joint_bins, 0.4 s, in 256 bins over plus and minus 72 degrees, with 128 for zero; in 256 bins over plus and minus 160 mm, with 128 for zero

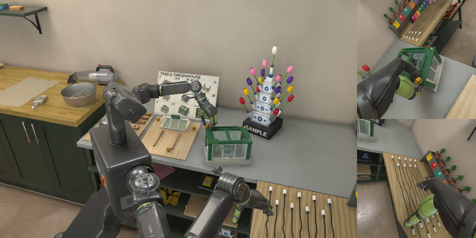R joints 90 105 -62 127 -88 78 -156, 333 -418 255, 0 0 -100, 100 0 0, 96, tips 15 -12 123, 21 106 124, 4 106 125, -13 107 122, -28 104 102. L joints 94 47 -90 70 119 -69 -49, 571 237 169, 0 1 -100, -36 93 1, 26, tips 14 -26 124, 24 -68 125, 6 -67 125, -10 -41 57, -22 -41 52. Torso joints 367. Base. Camera -181 -924 1065, 38 76 -53, 89 -45 -1

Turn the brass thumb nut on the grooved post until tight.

128 128 128 128 128 128 128 255 128 128 128 128 128 128 128 128 128 128 128 128 128 128 128 147 136 102 160 86 155 224 72 128 128 128 128 128 128 128 128 128 128 129 132 128 129 131 129 128 128 128
